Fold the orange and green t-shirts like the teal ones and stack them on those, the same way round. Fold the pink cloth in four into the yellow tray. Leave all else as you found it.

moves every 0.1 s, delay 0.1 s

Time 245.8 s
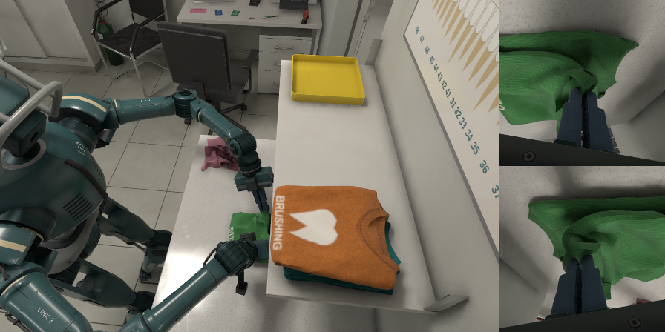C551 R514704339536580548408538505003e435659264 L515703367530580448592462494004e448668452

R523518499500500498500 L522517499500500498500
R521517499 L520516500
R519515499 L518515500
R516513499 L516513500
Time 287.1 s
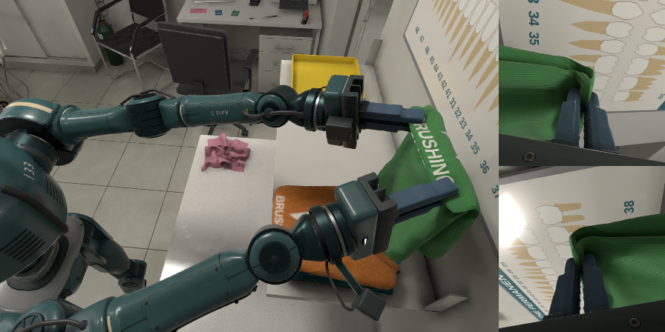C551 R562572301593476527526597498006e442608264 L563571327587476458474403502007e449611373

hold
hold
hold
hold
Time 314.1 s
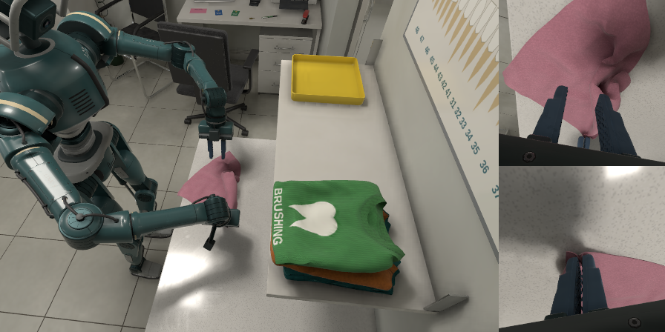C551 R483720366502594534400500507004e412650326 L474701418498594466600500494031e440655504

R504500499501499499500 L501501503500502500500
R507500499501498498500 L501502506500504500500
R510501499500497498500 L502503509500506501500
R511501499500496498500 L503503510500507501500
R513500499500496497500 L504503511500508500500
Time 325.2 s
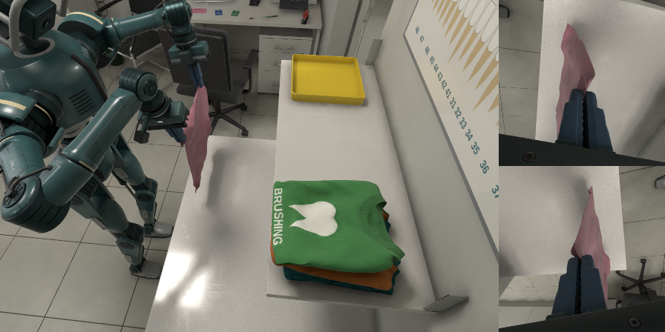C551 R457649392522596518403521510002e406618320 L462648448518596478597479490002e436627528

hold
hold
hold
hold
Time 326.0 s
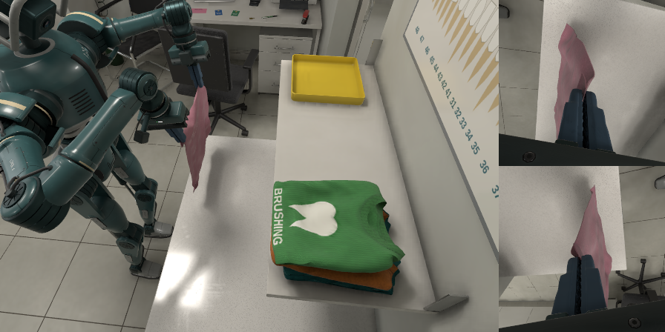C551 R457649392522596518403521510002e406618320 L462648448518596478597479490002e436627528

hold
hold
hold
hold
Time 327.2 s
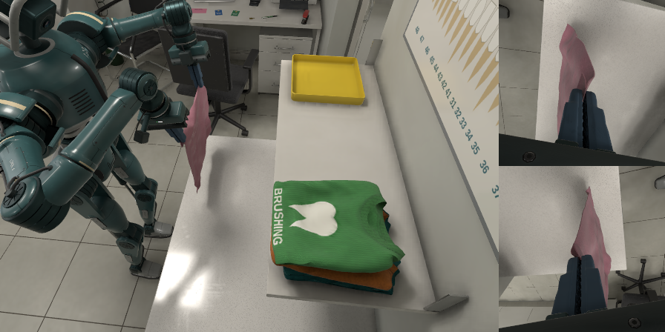C551 R457649392522596518403521510002e406618320 L462648448518596478597479490002e436627528

hold
hold
hold
hold
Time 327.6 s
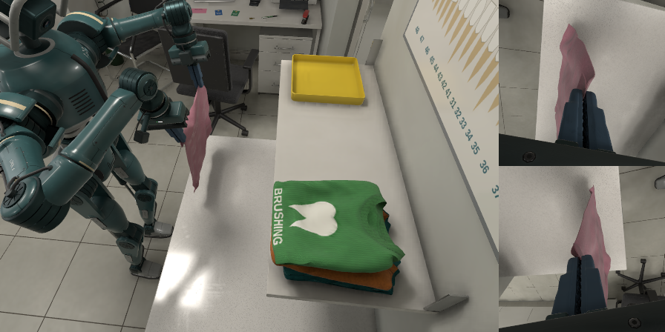C551 R457649392522596518403521510002e406618320 L462648448518596478597479490002e436627528

hold
hold
hold
hold
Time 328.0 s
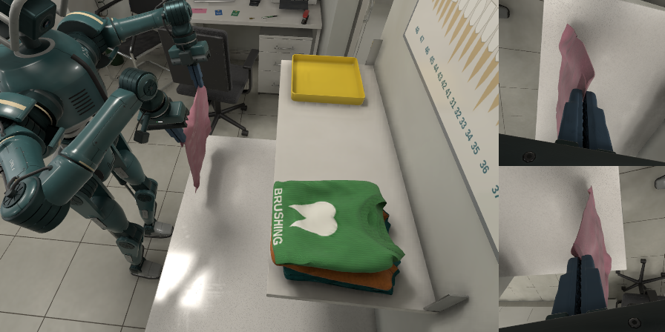C551 R457649392522596518403521510002e406618320 L462648448518596478597479490002e436627528

R499501501 L499501500
R495507501500499501500 L494507500500500501500
R490514501 L489514501500499502500
R489520500501500502500 L488519501500499502500
R492522500501500502500 L491522501500499502500
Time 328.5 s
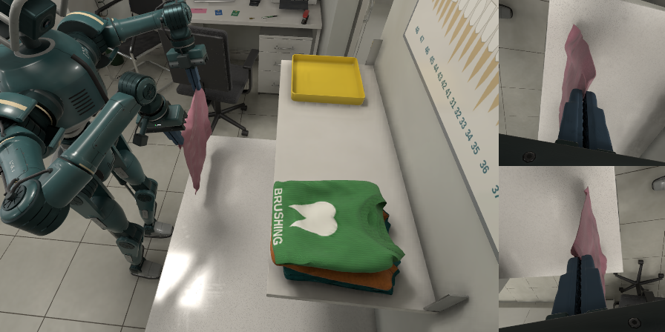C551 R455653392521596518402520509002e406619319 L459652448517596478598481491002e436628528

R498524500 L498524500
R504525500 L504526500
R510526500500500499500 L509526500500500499500
R514526499 L513527499500500498500
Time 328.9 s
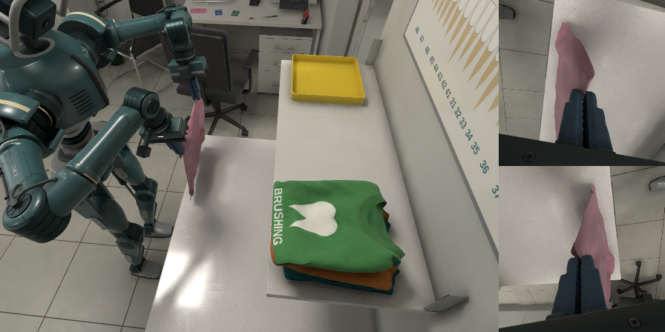C551 R455663392520596519402518509002e405624318 L459662448515596478598482491002e435633530

R517526498500500498500 L518526499499500497500
R521525498500500497500 L521525499499500497500
R524523498499500496500 L524523499500500497500
R526522498499500496500 L526523498500500496500
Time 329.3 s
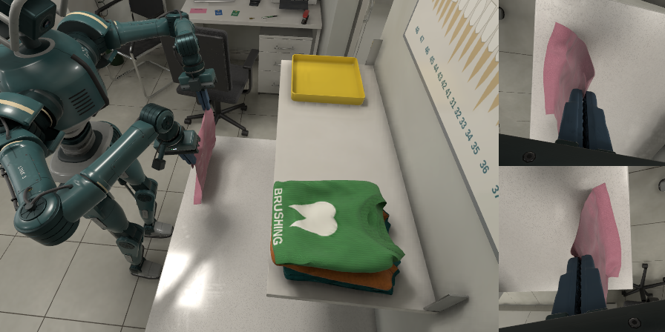C551 R462674391523596519403521509002e407628319 L467673448519596477597479491002e434639531

R528523498500500496500 L527523498500500496500
R528523498500500496500 L527523498499500496500
R527523498500500496500e508507507 L527523498499500496500
R527523498499500496500 L527524498500500496500
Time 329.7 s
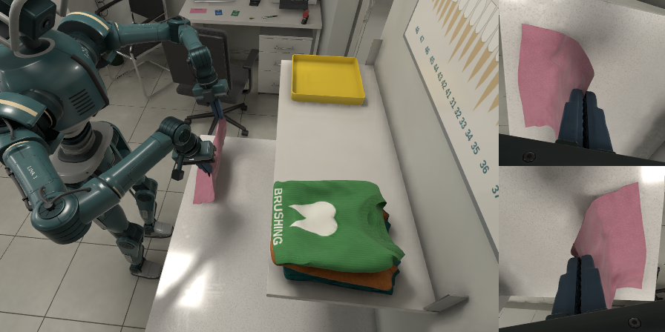C551 R474684391527594518404526509002e410633322 L478683447523594477596474491002e435643528

R527523498499500496500 L527524498500500496500
R527523498500500496500 L527523498499500496500
R527523497500500496500 L526523499499500496500
R526522498500500496500 L526522498500500496500
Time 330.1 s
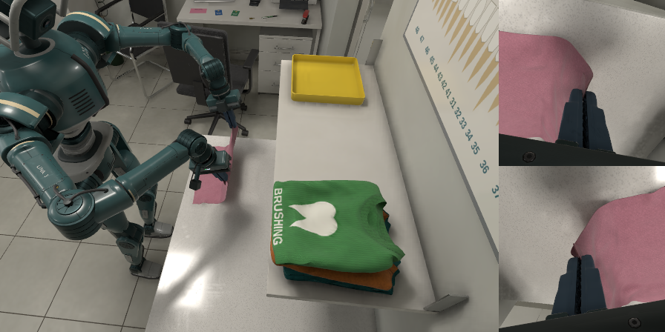C551 R485693390532593518405531509002e414637326 L489693446528593476595469491002e436648525

R526521498500500496500 L526522498500500496500
R525521498500500496500 L526520498499500496500
R525520498499500496500 L525520498499500496500
R524519498499500496500 L524519498500500497500
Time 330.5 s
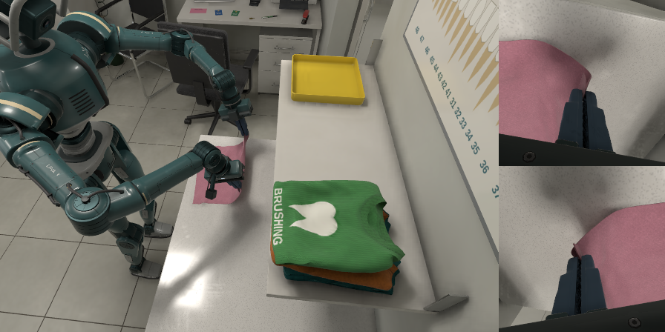C551 R496702389537591518407536509002e418641330 L500702446533591476593464491002e437651520

R523518498500500497500 L523518499500500497500
R522517498500500497500 L522517498500500497500
R521516498500500497500 L520516498499500497500
R520515498 L519514499499500497500
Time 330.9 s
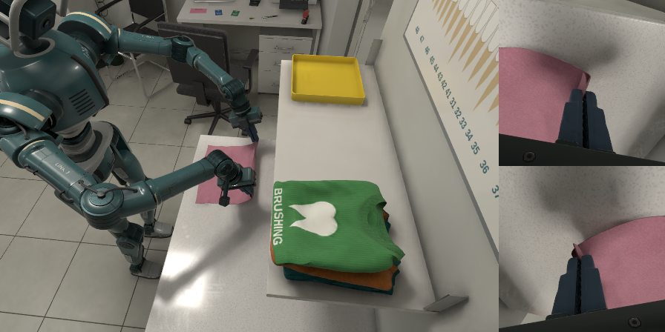C551 R505710389540590517408539508002e422646336 L510709445536590476592461491002e438654514

R519513498500500498500 L518513499
R516511499500500498500 L516511499500500498500
R510506499 L510507499
R503502500
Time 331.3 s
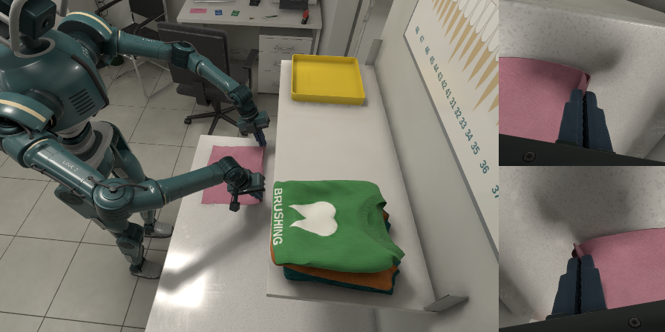C551 R513715388542589517409541508002e425649342 L517714445538589475591459491002e439657508

hold
R499500500499500499500
hold
hold
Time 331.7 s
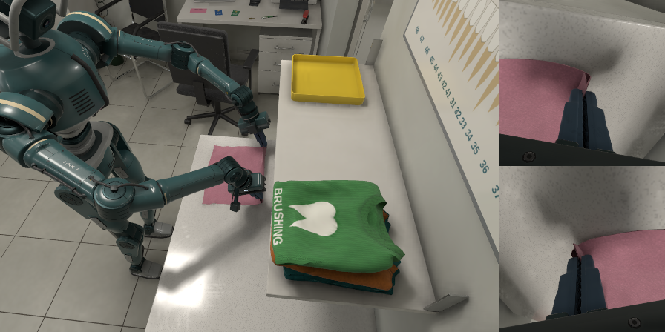C551 R513715388543589517410542508002e425650343 L517715444539589475590458491002e439657507

R498495500501500501500 L497495500500500501500
R495490501501500503500 L494490500500500502500
R492486501500500504500 L492486500500500503500
R489486500500500505500 L490486501501500504500
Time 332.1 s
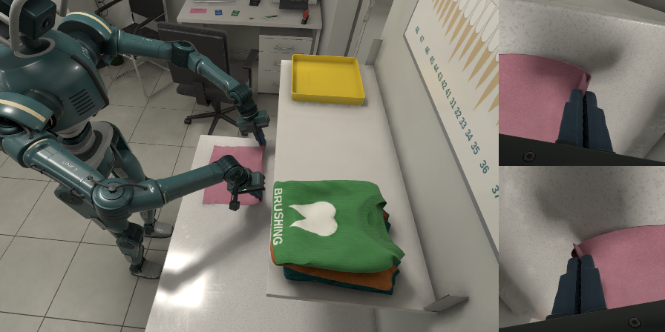C551 R512713388541590517409540508002e425649342 L515712444537590475591460491002e439656508

R487488500501500505500 L488488501501500505500
R485491501501500505500 L485491500501499506500
R482493501500500506500 L482493501501499506500
R479494501500500507500 L479494501500500507500
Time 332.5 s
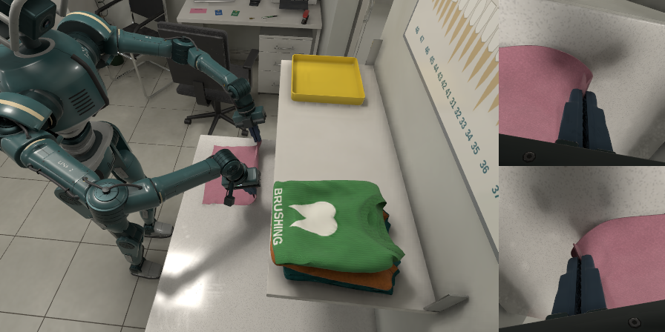C551 R506708389535592518406534509002e424646339 L510707445530592477594467492002e439653510

R475496501501499508500 L476496502500500507500
R474498502501499508500 L474497501501499507500
R474500501501499507500 L473499502501499507500
R475502502501500507500 L474502501501500507500
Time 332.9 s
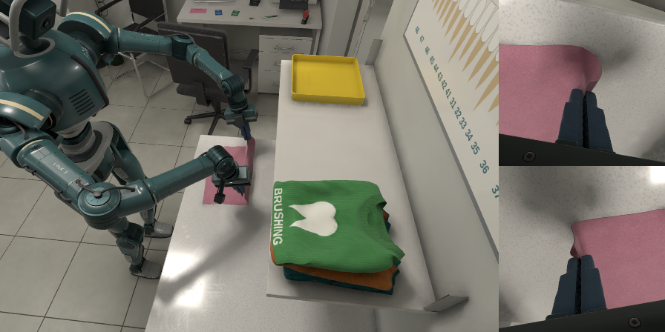C551 R496707389525595519403524508002e421644335 L500706445522595478597476492002e438653514

R476507501501500507500e495498493 L476507502500500507500
R477511502500500507500 L477511501500500508500
R479513501500500507500 L479514501501500507500
R481515501501500507500 L480515501501500506500
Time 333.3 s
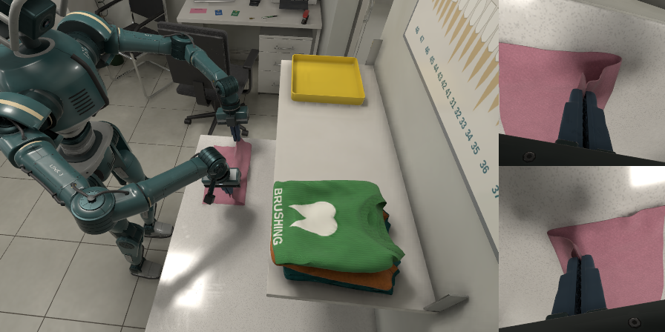C551 R486710389516597519401514508002e419644332 L490709446512597478599486492002e437654518

R483515501501500505500 L483515501501500505500
R484514501500500504500 L485515501500500505500
R487513501500500503500 L487514501500500504500
R489513501500500503500 L488513501500500503500
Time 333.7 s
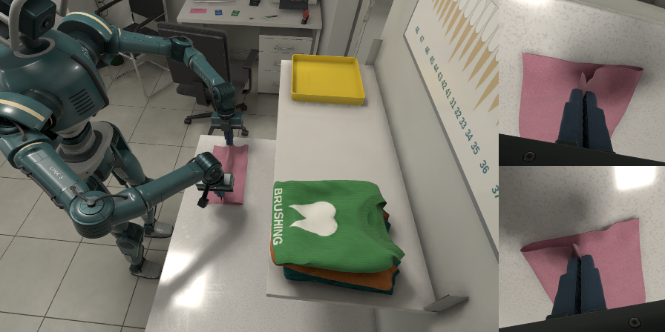C551 R479716390509598520401507508002e417646331 L483715446505598479599493492002e436657519

R491512501501500503500 L490512501500500503500
R493510501 L493510500
R496507500500500501500 L496506500
R498503500
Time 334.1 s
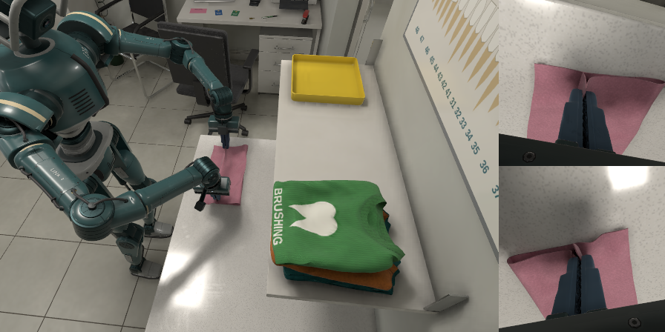C551 R475721390506598521400504509002e417648330 L479720446502598479600496492002e434660519

hold
hold
R497500500500500501500 L497500501501500501500
R493500501 L493501501
R491500501500500501500 L492501501500500501500
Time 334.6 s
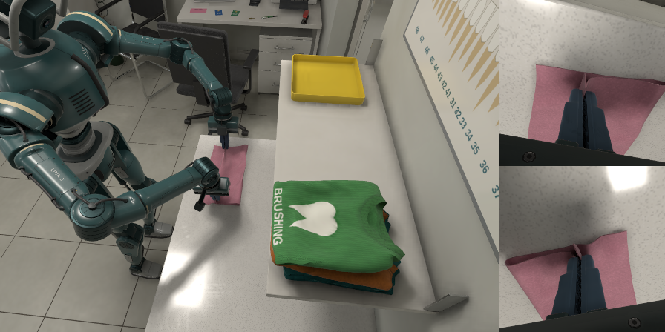C551 R475721390506598520400504509002e416649330 L479720446502598479600496492002e434660520

R492501501500500501510 L492501500500500501510
R495502500500500502506 L495501500500500502506
R497502500500500502509 L496502500500500502509
R498502500 L498503500
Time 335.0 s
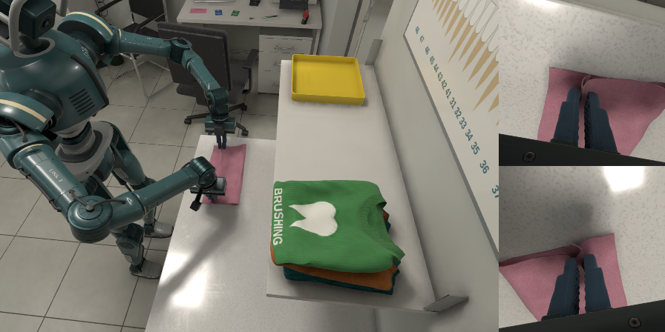C551 R472721390504598520400502509007e415649329 L475720447500598479600498492007e434660521

R498502500501500501513 L497502500500500501511
R497502500 L497502500
R497501500500500501507 L497501500500500501508
R497501500 L497501500
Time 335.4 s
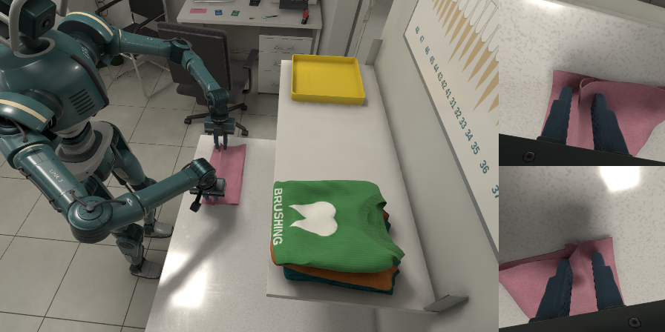C551 R471722390502598521400500509022e415649329 L474721447498598479600500492022e433661521

R497500501500500500507 L497500500500500500506
R496500500 L497500500
R496500500 L497500501
L497500501
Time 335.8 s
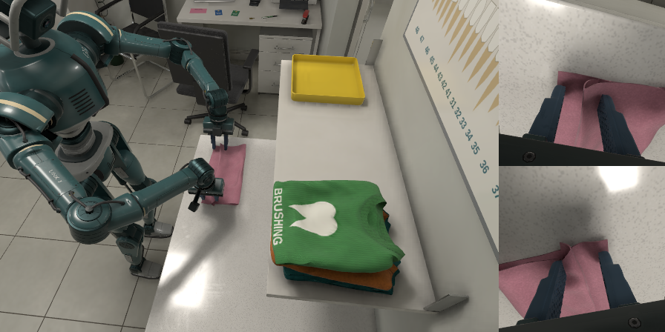C551 R469722390502598521400500509036e415649329 L473722447498598479600500492036e433661521

hold
L500500500
hold
R500499500 L501499500
R501493500 L502493500
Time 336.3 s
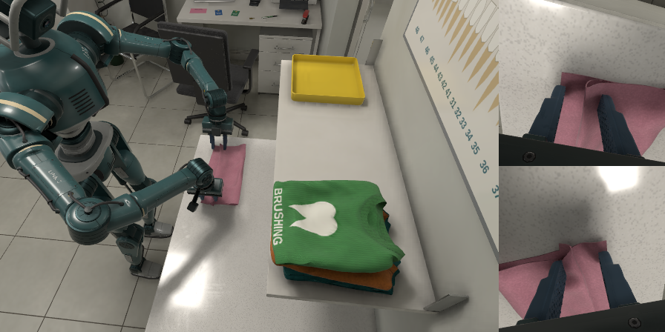C551 R469722390502598521400500509036e414649328 L472722447498598479600500492036e433661522

R503486500500500500497 L503486500500500500497
R505483500 L505483501
R508485499500500500496 L509485501
R514489499 L515489501
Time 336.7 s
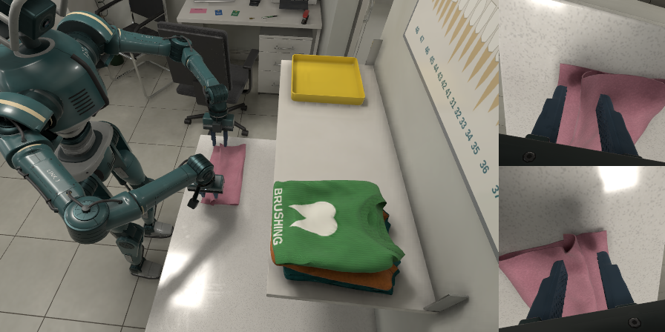C551 R470718390502598521400500509033e415647328 L474717447498598479600500492033e434659522

R521492499500500501500 L521492500500500501496
R527495498 L526495500
R530497498500500501495 L530496499500500501500
R529499498500500501500 L529498499500500501500
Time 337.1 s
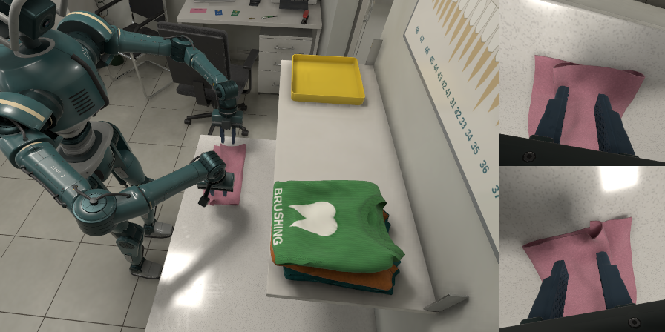C551 R479714390501598521400499509028e419646332 L483713447497598479600501492029e436656518

R526501498500500501500 L526501499500500502496
R523506498500500502500 L522506500
R520509498 L520509500500500501500
R517511499500500501500 L517511500501500501500
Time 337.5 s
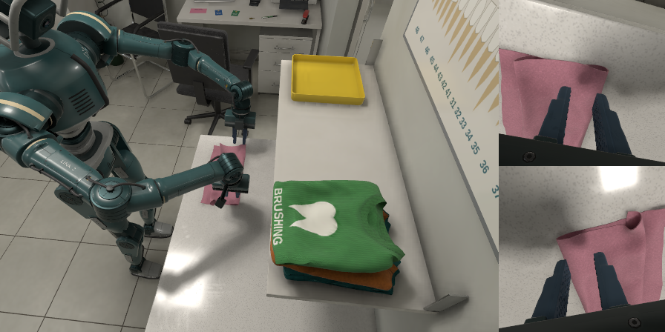C551 R489714389498598521400497509027e425647341 L493714447495598479600504492025e439655508

R513510499500500501497 L514509499501500501500
R507507499 L508506499
R503502500
L500500501500500500500
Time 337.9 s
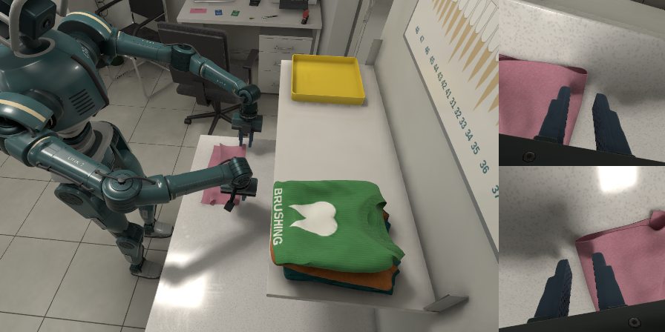C551 R494719389496598521401495508024e428649348 L499718447493598480600505492025e440655500

hold
hold
R500500499
hold
hold
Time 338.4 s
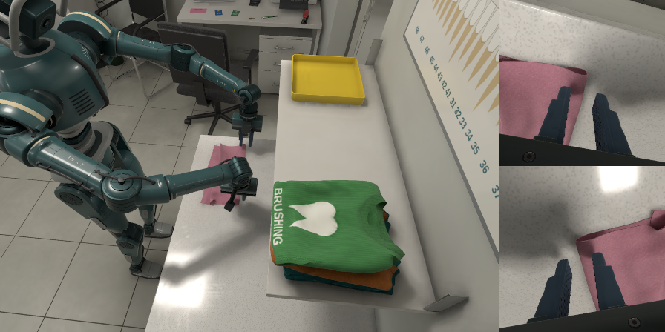C551 R494718389497598521400495509024e428649348 L499717447493598480599505492025e440655500

hold
R500504500 L499504500
R499508500 L499508500
R499511500 L499512500
R499513501 L499513500
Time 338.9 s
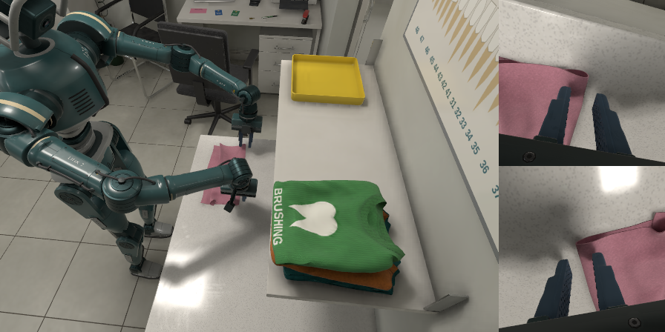C551 R494720389497598521400495509024e428650349 L498719447493598480600505492025e440655500

R498512501 L499512500
R499510500 L499509500
L499505500
hold
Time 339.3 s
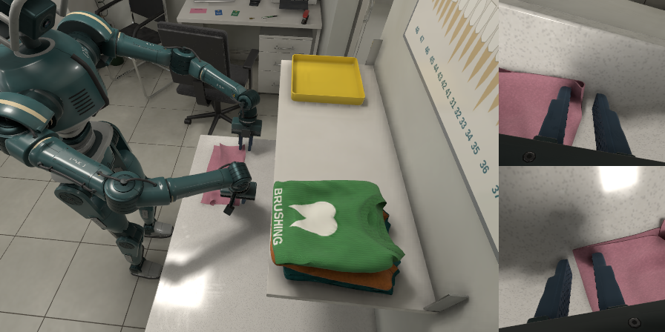C551 R494724389497598521400495509024e427652350 L498724447493598480600505492025e440657499

hold
R499502500500500500496 L499502500500500500494
R498502500500500500491 L498502500500500500490
R497503500 L498502500
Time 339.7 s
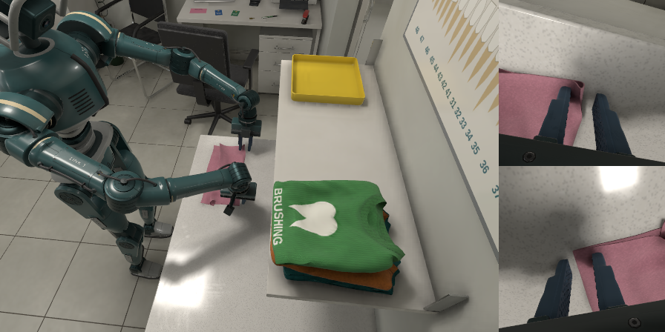C551 R494724389497598521400495509020e427652350 L498724447493598480600505492023e440658499

R497503500500500500495 L499502500500500500495
L498502500
R497503499500500501496 L498503501500500500497
R497503499 L498503501
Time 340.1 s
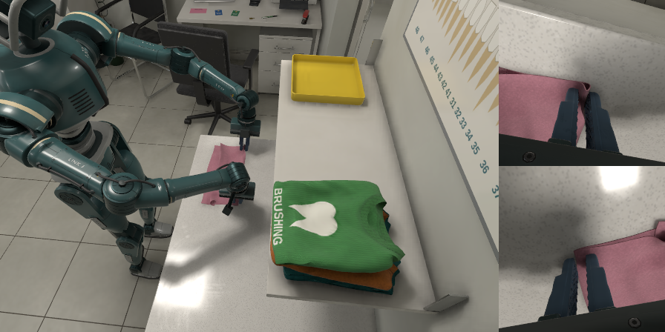C551 R493724389497598521400495509011e427652348 L497724447493598480599505491010e439658500

R497503500 L498502501
R497503500 L497502501
R497503500 L497503501
L498503501500500500495
